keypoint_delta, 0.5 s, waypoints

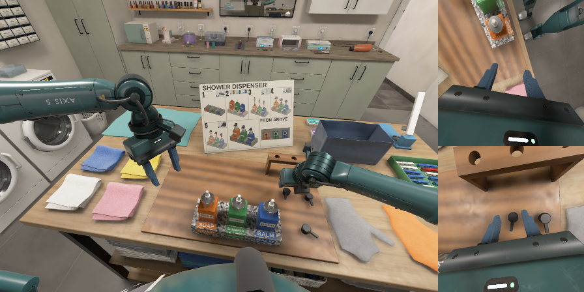R 241 513 379, 2 90 43, 100 0 -5, 44. L -135 359 300, 13 98 -14, -68 -2 -74, 55. Base. Camera 580, 0 66 75, 100 0 0

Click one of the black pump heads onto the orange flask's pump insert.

R500500500 L419490492611493533468494566
